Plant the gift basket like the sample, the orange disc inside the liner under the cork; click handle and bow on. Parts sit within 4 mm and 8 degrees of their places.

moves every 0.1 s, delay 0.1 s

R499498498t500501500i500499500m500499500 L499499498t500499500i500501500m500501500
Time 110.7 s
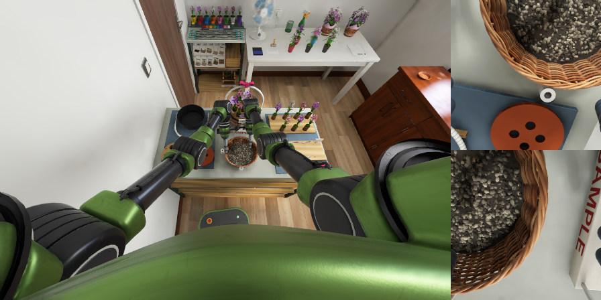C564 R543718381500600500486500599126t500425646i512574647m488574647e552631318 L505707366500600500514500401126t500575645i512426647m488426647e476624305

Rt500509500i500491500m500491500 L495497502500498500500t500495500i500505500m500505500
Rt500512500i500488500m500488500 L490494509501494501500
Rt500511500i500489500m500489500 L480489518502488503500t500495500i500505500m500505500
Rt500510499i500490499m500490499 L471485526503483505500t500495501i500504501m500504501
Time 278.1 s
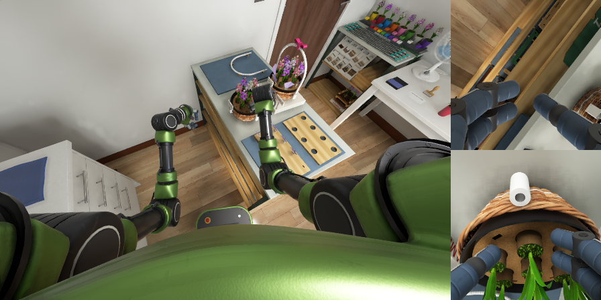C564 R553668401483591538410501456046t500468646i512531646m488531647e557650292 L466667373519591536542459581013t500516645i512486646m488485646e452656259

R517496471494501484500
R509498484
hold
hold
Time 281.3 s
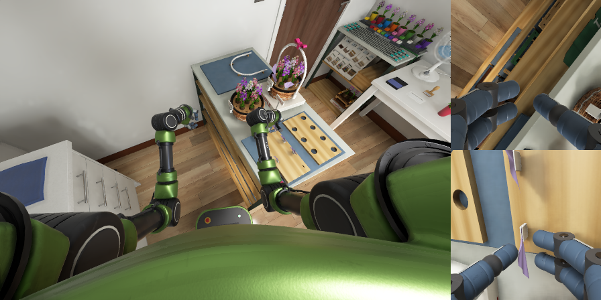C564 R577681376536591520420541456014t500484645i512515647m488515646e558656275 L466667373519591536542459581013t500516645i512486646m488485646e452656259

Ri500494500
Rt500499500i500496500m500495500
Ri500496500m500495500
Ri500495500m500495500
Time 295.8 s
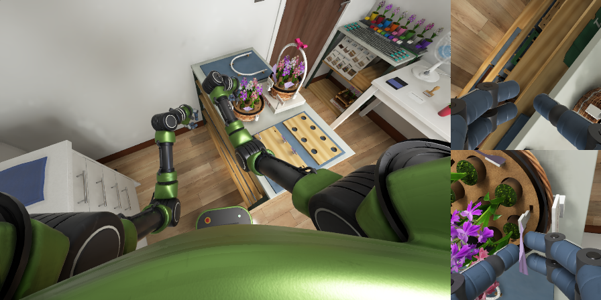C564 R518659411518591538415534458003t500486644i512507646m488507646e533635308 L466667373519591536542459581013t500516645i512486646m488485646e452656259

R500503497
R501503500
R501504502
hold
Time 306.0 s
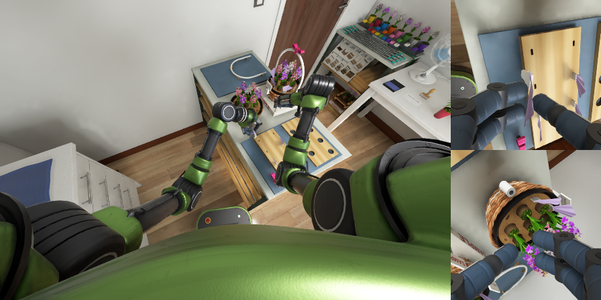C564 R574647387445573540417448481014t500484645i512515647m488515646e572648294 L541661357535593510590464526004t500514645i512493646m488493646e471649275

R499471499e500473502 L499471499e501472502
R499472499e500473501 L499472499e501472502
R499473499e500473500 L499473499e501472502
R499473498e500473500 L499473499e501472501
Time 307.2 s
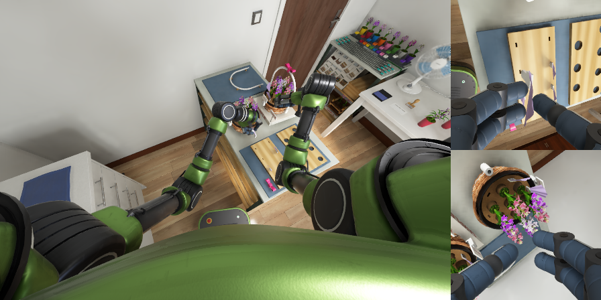C564 R574647387445573540417448481014t500484645i512515647m488515646e572648294 L541661357535593510590464526004t500514645i512493646m488493646e471649275

hold
R499496499
hold
hold
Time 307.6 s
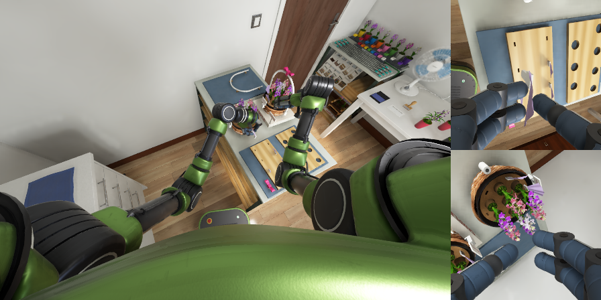C564 R574649387445573540417448481014t500484645i512515647m488515646e572649293 L541663357535593510590464526004t500514645i512493646m488493646e470649274

hold
B502503497
B505508491
B509513485
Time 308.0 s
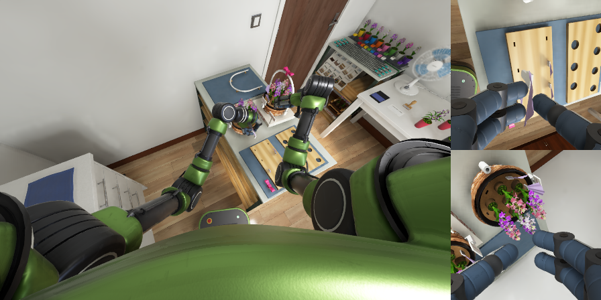C564 R573649387445573540417448481014t500484645i512515647m488515646e571649294 L540662357534593510590464526004t500514645i512493646m488493646e469649275

B513518479
B516523474
B519528468
B523533463
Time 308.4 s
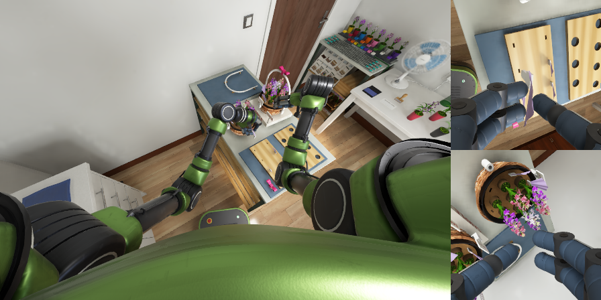C564 R573649387445573540417448481014t500484645i512515647m488515646e571649294 L540663357535593510590464526004t500514645i512493646m488493646e470649275

B527537458
B529540453
B532543449
B535547445
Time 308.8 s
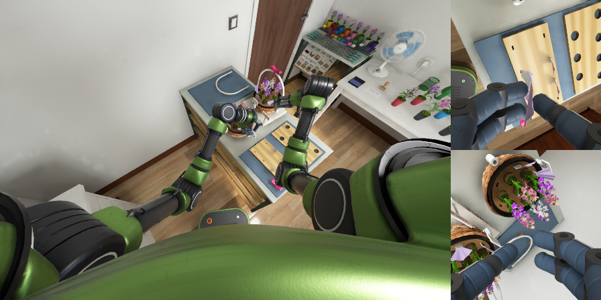C564 R574649387445573540417448481014t500484645i512515647m488515646e572649294 L541662357535593510590464526004t500514645i512493646m488493646e470649275

B537550441
B539553438
B541555436
B543557433
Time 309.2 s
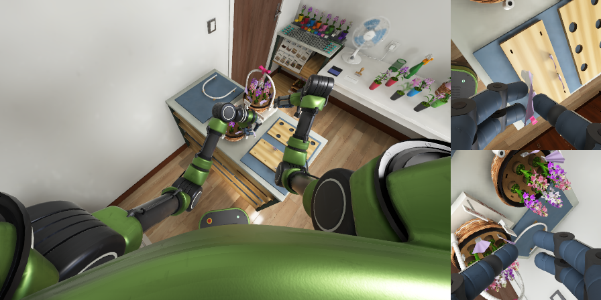C564 R574649387445573540417448481014t500484645i512515647m488515646e572649294 L541662357535593510590464526004t500514645i512493646m488493646e470649275

B544558431
B544559430
B545560430
B545560429
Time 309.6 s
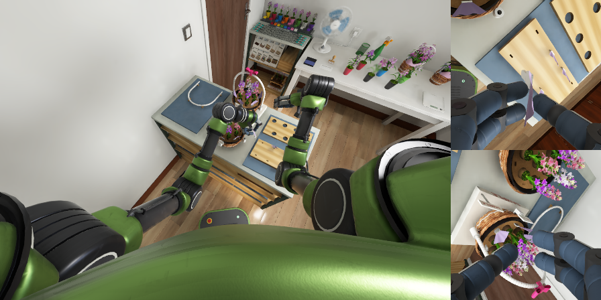C564 R574649387445573540417448481014t500484645i512515647m488515646e572649294 L541662357535593510590464526004t500514645i512493646m488493646e471649275

B546560429
Lt500494498m500506497 B545559430
B544558432
B542556433
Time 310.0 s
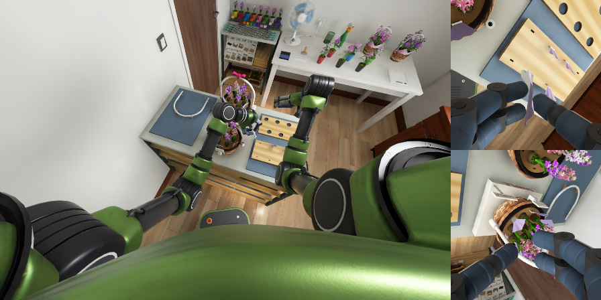C564 R574649387445573540417448481014t500484645i512515647m488515646e573649294 L541662357535593510590464526004t500514645i512493646m488494645e471649275

B541554435
B539552438
B537550442
B534547445
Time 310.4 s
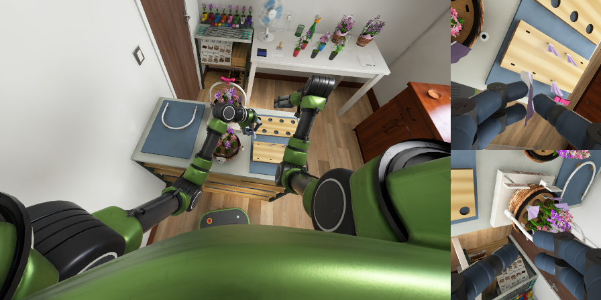C564 R574649387445573540417448481014t500484645i512515647m488515646e573649293 L541662357535593510590464526004t500514645i512493646m488494645e471649274

B532544449
B529540453
B526536458
B522532463
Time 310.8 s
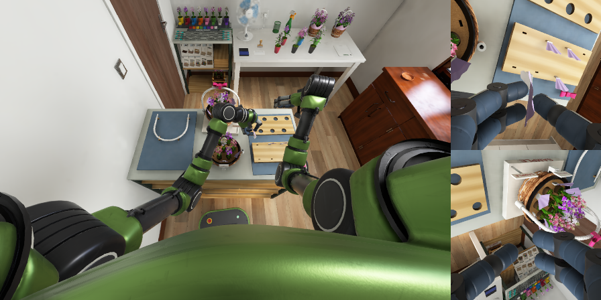C564 R574649387445573540417448481014t500484645i512515647m488515646e573649293 L541662357535593510590464526004t500514645i512493646m488494645e471649274

B519528469
B516523474
B513518480
B509513485
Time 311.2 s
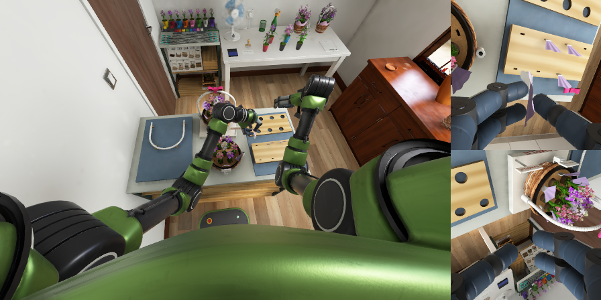C564 R574649387445573540417448481014t500484645i512515647m488515646e573649293 L541662356535593510590464526004t500514645i512493646m488494645e471649274

B505507491
hold
hold
hold
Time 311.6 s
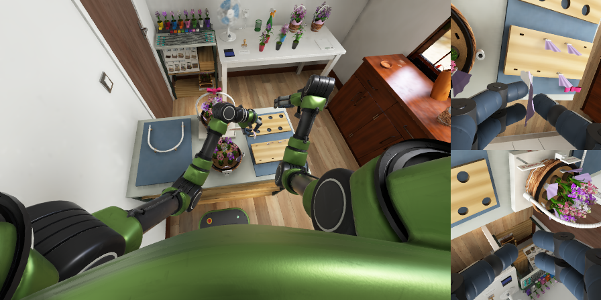C564 R574649387445573540417448481014t500484645i512515647m488515646e572649293 L541662356535593510590464526004t500514645i512493646m488494645e470649274

hold
hold
hold
hold
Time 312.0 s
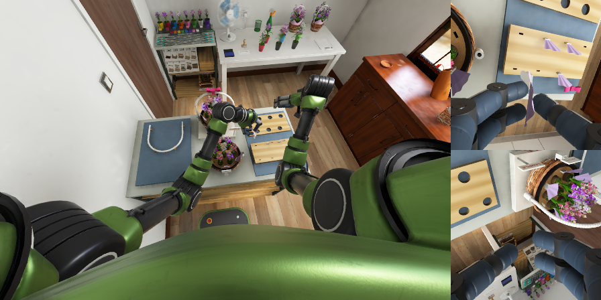C564 R574649387445573540417448481014t500484645i512515647m488515646e572649293 L541662357535593510590464526004t500514645i512493646m488494645e470649274

hold
hold
L490499500502498499500
L477500502505496499500
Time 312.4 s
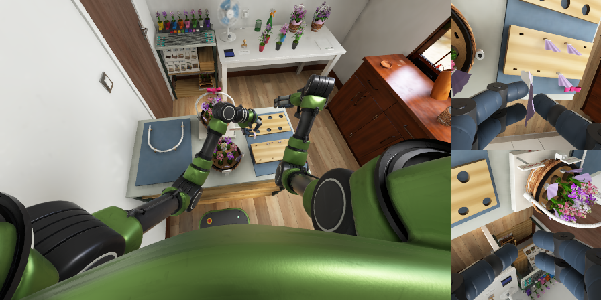C564 R574649387445573540417448481014t500484645i512515647m488515646e572649293 L540662357535593510589464526004t500514645i512493646m488494645e470649274

L459500506508492498500
L446500508511490497500
L434501511513488497500
L427503513513488498500
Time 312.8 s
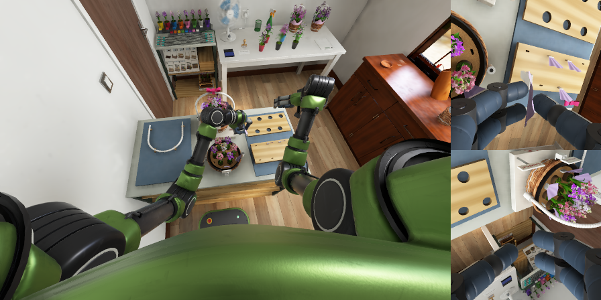C564 R574649387445573540417448481014t500484645i512515647m488515646e572649293 L524663360536590525585458531004t500514645i512493646m488494645e462654266

L424506513510489500500
L423510511508490502500
L424515503504491505500
L427520493501491506500
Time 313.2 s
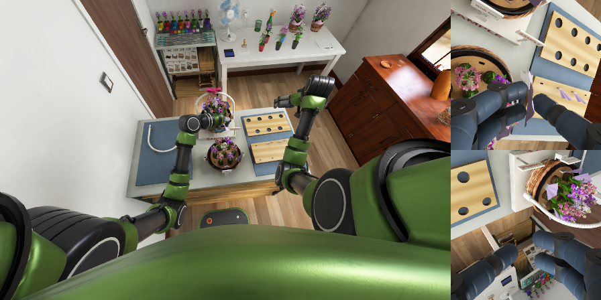C564 R574649387445573540417448481014t500484645i512515647m488515646e572649293 L498666364531587538582456536004t500514645i512493646m488494645e455656257

R499499499 L436527477496492507500
L446534462492492506500
L460539449489493505500
L474540442487494503500
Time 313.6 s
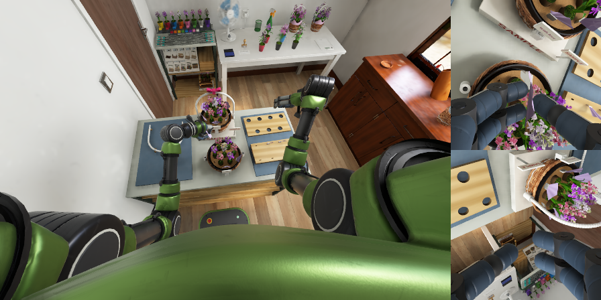C564 R574649387445573540417448481014t500484645i512515647m488515646e572649293 L479677353521592534581464547004t500514645i512493646m488494645e453658244

L495539442487496499500
L513537447488497495500
L526534464491498492500
L528530480494498492500
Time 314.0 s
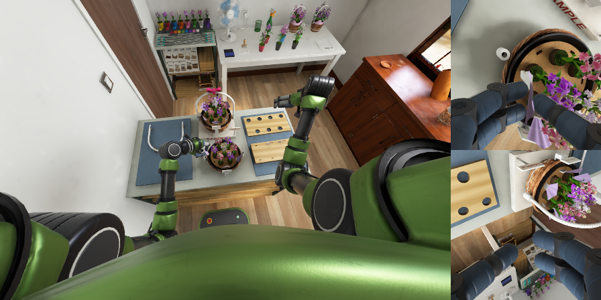C564 R574649387445573540417448481014t500484645i512515647m488515646e572649294 L481690336524595522577468555004t500514645i512493646m488494645e452658229

L520527493497499494500
L510523498
L503515499
hold
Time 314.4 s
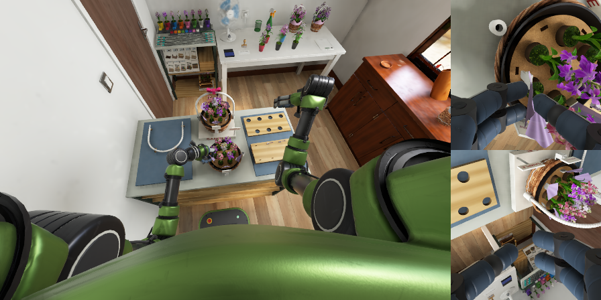C564 R574649387445573540417448481014t500484645i512515647m488515646e572649294 L486698334529594520575465557004t500514645i512493646m488494645e452658227

hold
hold
hold
hold
L497502499
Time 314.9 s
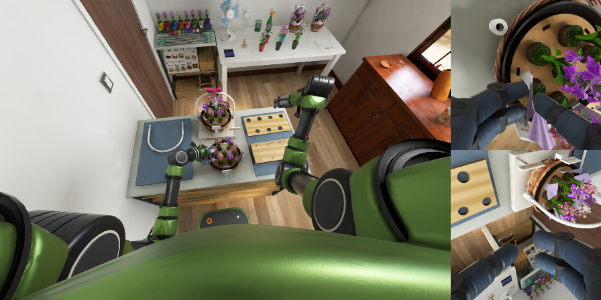C564 R574649387445573540417448481014t500484645i512515647m488515646e572649294 L486698334529594520575465556004t500514645i512493646m488494645e452658227

L495504498
hold
L498503498
L500503498
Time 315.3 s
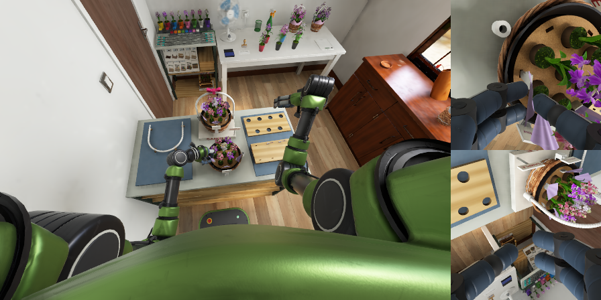C564 R574649387445573540417448481014t500484645i512515647m488515646e572649294 L485700334529594520575465557004t500514645i512493646m488494645e452658226

L501504498
L501504498
L501504499
hold
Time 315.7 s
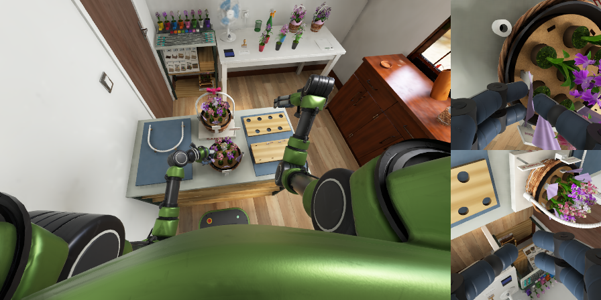C564 R574649387445573540417448481014t500484645i512515647m488515646e572649294 L485701334529594520575465556004t500514645i512493646m488494645e452658226

hold
hold
L500504498501500500500
L499508497
L499511497502500499500
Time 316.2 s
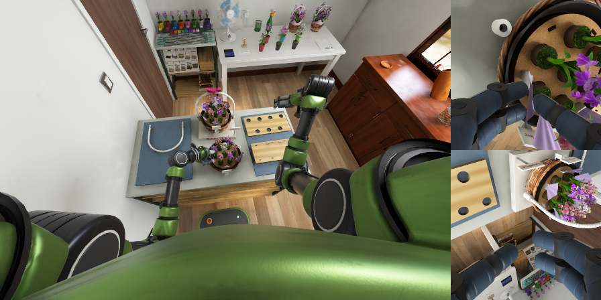C564 R574649387445573540417448481014t500484645i512515647m488515646e572649294 L486702334529594520575465556004t500514645i512493646m488494645e452658226

L499510497
L499507498
hold
hold
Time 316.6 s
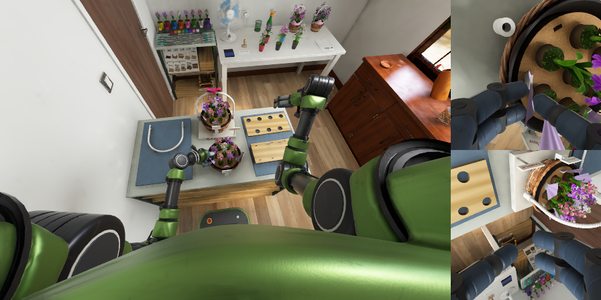C564 R574649387445573540417448481014t500484645i512515647m488515646e572649294 L485705333529593521575464556004t500514645i512493646m488494645e452658225

hold
hold
L500500499
L501500499
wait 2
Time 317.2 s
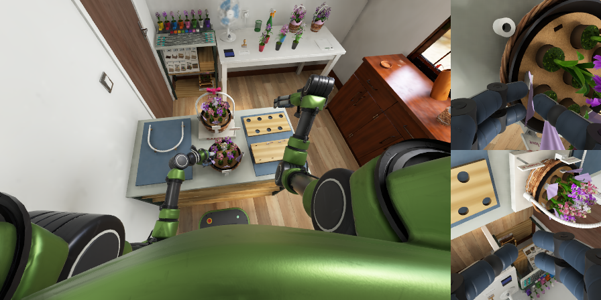C564 R574649387445573540417448481014t500484645i512515647m488515646e572649294 L486706333529593522575464556004t500514645i512493646m488494645e452658225

hold
L500497499
L499493499
L499489500
L499488499
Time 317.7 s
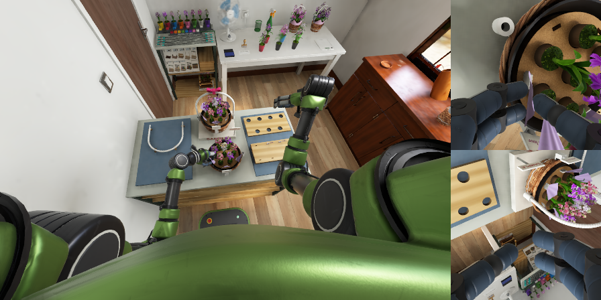C564 R574649387445573540417448481014t500484645i512515647m488515646e572649294 L486704333529593521575464556004t500514645i512493646m488494645e452658225

L500488499
L500489499
L500492499
hold
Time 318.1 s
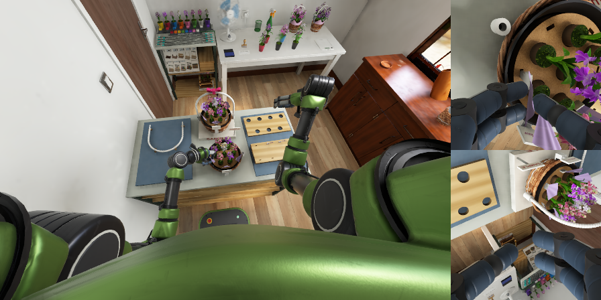C564 R574649387445573540417448481014t500484645i512515647m488515646e572649294 L486700333529593521575464556004t500514645i512493646m488494645e452658225

hold
Lm500505498
hold
hold
L498499499
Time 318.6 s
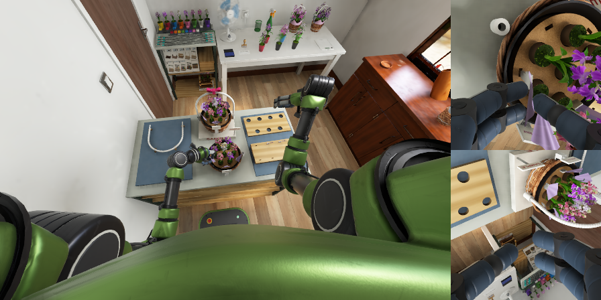C564 R574649387445573540417448481014t500484645i512515647m488515646e572649294 L486700333529593521575464556004t500514645i512493646m488494646e452658225

L497499500
L498500500
hold
L501502499
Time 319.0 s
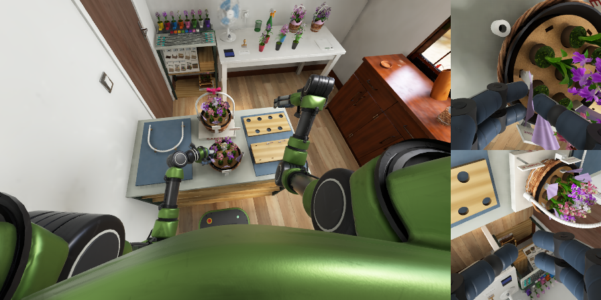C564 R574649387445573540417448481014t500484645i512515647m488515646e572649294 L485700334529593522575464556004t500514645i512493646m488494646e452658225

L502503498
L502504498
L501504498
hold
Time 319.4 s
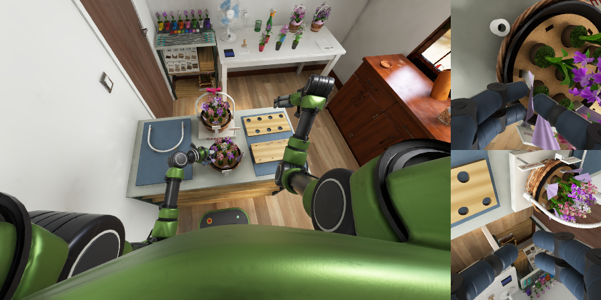C564 R574649387445573540417448481014t500484645i512515647m488515646e572649294 L486701334529593522575463556004t500514645i512493646m488494645e452658225

hold
hold
L500499499
L500497499
